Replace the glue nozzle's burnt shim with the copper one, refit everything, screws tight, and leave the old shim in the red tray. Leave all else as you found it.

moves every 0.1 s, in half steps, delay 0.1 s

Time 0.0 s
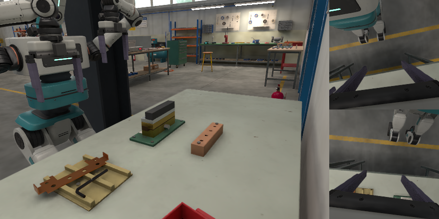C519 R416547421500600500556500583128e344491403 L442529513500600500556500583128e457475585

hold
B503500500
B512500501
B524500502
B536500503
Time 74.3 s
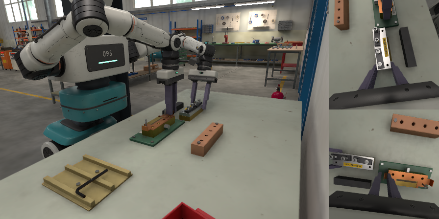C519 R506573451500600500449500414020e454487401 L538583487483594471414500551048e520508575

R504448503504490498500
R508468503504474496500
R511486504506464495500
R512496505506462495500
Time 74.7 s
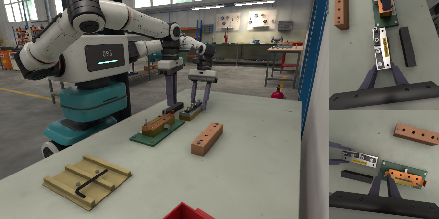C519 R508565452502600503464504407020e452486399 L538583487483594471414500551048e520508575

R512498505506464495500
R512500505506464495500
R513502507505464493500e501508493
R513502507504464491500
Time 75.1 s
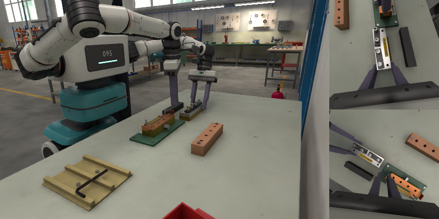C519 R511565454505599509492509401020e452489397 L538583487483594471414500551048e520508575

R512500505504464491500
R512502505504464491500
R512502505504464491500
R512502505504464491500
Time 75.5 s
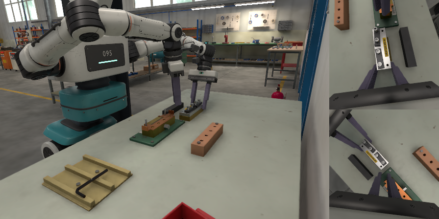C519 R513566455508599514520512403020e453492395 L538583487483594471414500551048e520508575

R512502505504464491500
R513500507504464489500
R512500505503466487500
R512502505503466487500
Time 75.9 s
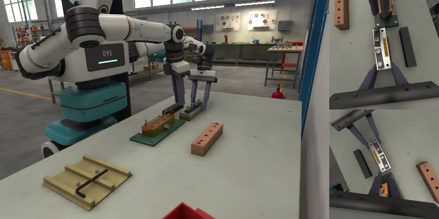C519 R516566456512597519547512413020e453496393 L538583487483594471414500551048e520508575

R512502505501464488500
R512502505501464488500
R512500505503466487500
R512500505503466487500
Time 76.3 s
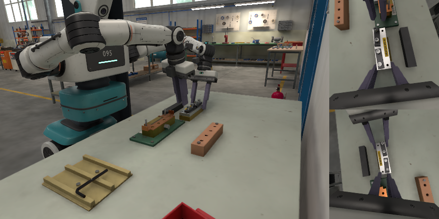C519 R519566458515596524570507429020e453500391 L538583487483594471414500551048e520508575

R512500505502464486500
R513500507502466486500
R509500504501476488500
R503500501500490496500
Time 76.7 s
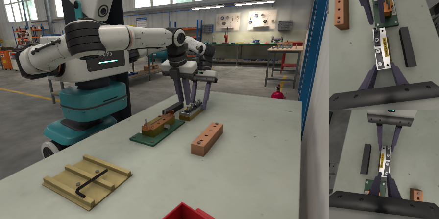C519 R521566459518594529585500448020e453503389 L538583487483594471414500551048e520508575

hold
R500500500500500500500
R500500500500500500540
R500500500500500500540
R500500500500500500540
R500500500500500500540
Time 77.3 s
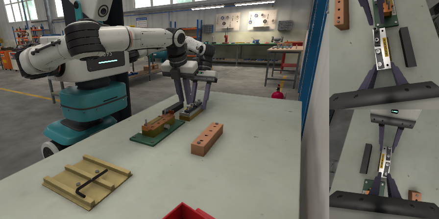C519 R521566459518594529586500449030e453503389 L538583487483594471414500551048e520508575

R498500501500500500529
hold
R499500498
hold
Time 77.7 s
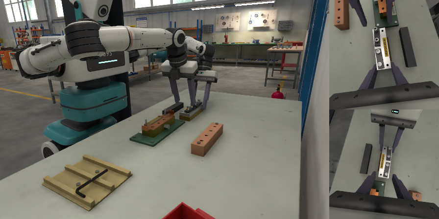C519 R521566459518594529586500449062e453503389 L538583487483594471414500551048e520508575

hold
R500514500
R500534500
R500552500
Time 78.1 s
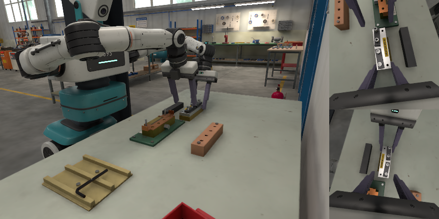C519 R521569459518594529586500449070e453505389 L538583487483594471414500551048e520508575

R500560500
R498556501
R498542501
R500524500
